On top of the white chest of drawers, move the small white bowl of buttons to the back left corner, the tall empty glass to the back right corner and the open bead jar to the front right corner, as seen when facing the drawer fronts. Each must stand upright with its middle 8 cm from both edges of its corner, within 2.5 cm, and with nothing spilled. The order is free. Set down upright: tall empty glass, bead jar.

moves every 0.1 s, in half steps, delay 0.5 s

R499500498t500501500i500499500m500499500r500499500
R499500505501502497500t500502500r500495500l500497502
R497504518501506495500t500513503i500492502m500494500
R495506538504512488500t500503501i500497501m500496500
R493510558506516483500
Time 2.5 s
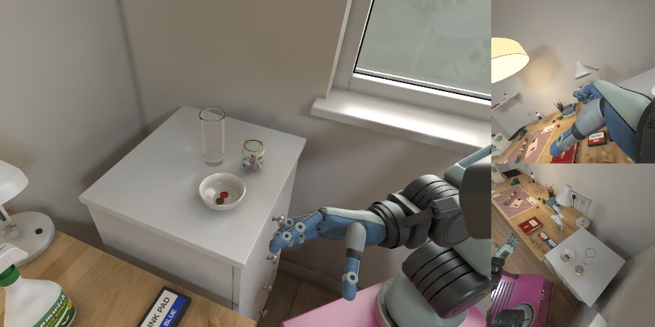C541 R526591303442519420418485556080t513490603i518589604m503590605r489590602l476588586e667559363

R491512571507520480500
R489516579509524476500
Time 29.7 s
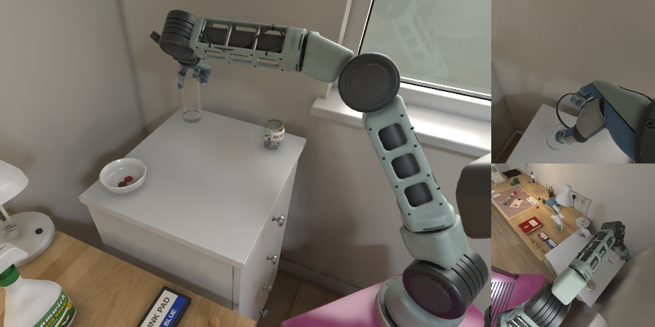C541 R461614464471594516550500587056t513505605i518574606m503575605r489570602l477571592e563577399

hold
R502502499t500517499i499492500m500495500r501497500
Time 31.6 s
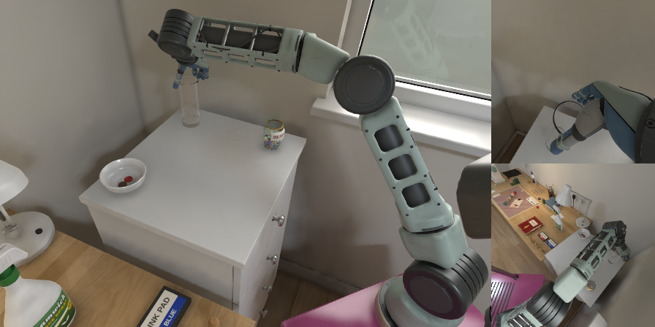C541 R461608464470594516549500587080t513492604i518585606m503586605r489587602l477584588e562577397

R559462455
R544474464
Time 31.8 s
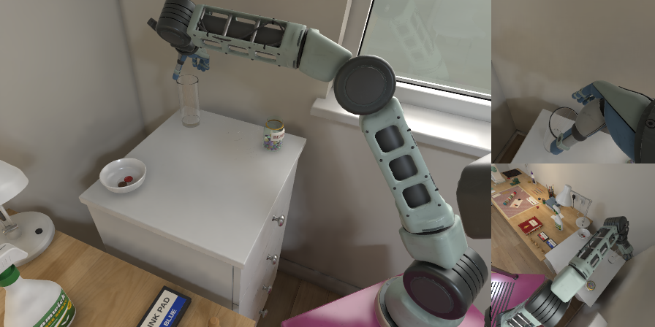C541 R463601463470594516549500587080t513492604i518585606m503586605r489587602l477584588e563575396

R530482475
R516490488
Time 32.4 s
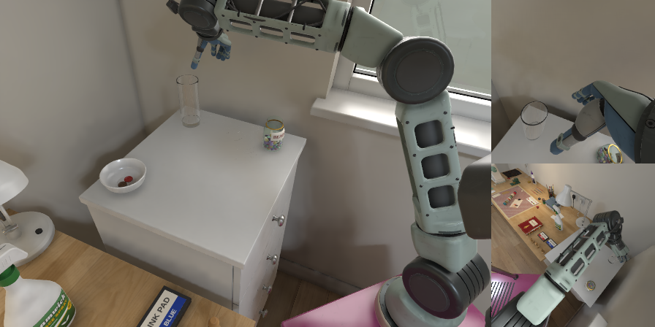C541 R478590451470594517549500587080t513492604i518585606m503586605r489587602l477584588e579562386

hold
hold
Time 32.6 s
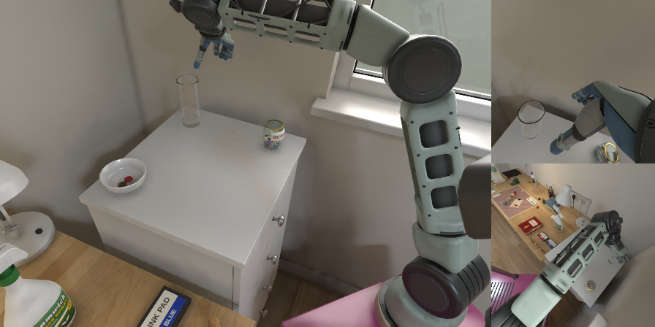C541 R479590450470594516549500587080t513492604i518585606m503586605r489587602l477584588e580562386

hold
hold
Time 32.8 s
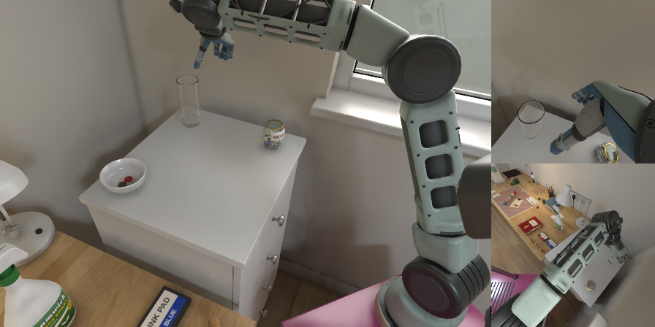C541 R479590451470594516550500587080t513492604i518585606m503586605r489587602l477584588e580562386

hold
hold
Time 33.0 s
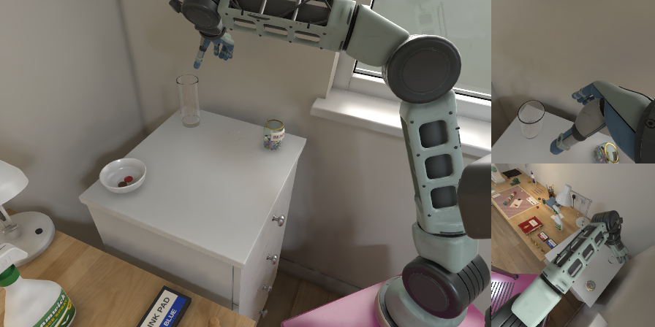C541 R479590451470594516550500587080t513492604i518585606m503586605r489587602l477584588e580562386

hold
hold
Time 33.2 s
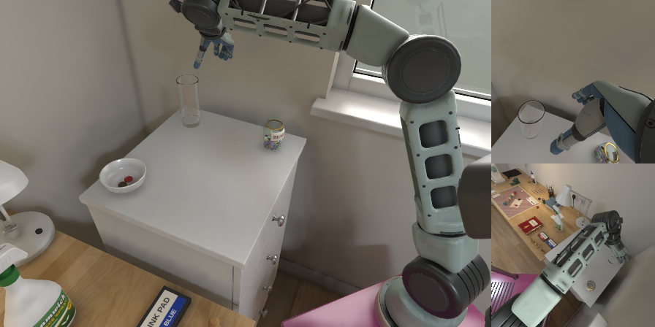C541 R479590451470594516550500587080t513492604i518585606m503586605r489587602l477584588e580562386

done
